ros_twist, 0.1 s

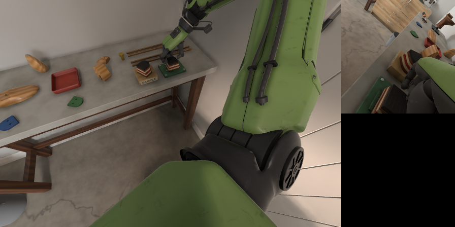R 501 -376 50, 10 -2 -99, 21 98 0, 30, tips 15 16 107, 16 79 108, 6 43 75, -10 40 66. Base. Camera 103 -43 426, 40 -33 -86, -63 -78 0

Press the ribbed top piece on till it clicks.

twist: {linear: {x: -0.003, y: -0.003, z: 0.001}, angular: {x: -0.01, y: 0.06, z: 0.00}}
gripper: {position: 0.023}
thumb: {thumb_x: 0.000, thumb_y: 0.020, thumb_z: 0.000}
index: {index_x: 0.000, index_y: -0.015, index_z: 0.000}
middle: {middle_x: 0.000, middle_y: 0.000, middle_z: 0.000}
ring: {ring_x: 0.000, ring_y: 0.000, ring_z: 0.000}
cmd_vel: {linear: {x: 0.000, y: 0.000}, angular: {z: 0.00}}
